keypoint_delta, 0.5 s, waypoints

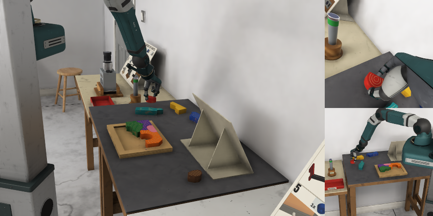R -34 500 1438, -13 99 9, 74 4 67, 20, tips 15 21 124, 15 67 125, 7 44 65. Base. Camera 557, 2 36 93, 100 -4 0

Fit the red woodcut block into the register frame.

R481488469558481398515495391t500509498i501491498m500500499 B500500501
